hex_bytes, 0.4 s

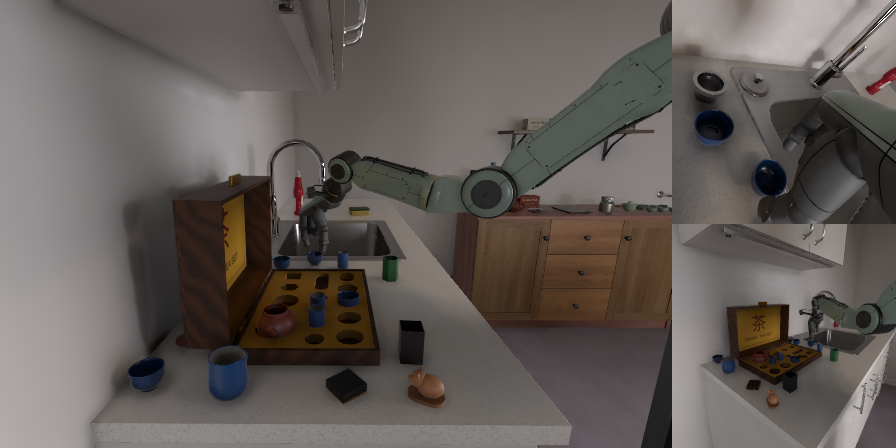R -65 293 973, 0 100 0, -59 0 81, 42, tips 20 14 148, 19 98 150, 8 52 89, -13 49 80. Base. Camera 354, 0 23 97, 100 0 0

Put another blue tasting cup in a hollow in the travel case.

7F77FA90E800800800A1E800800800800800800800800800800800800800800800
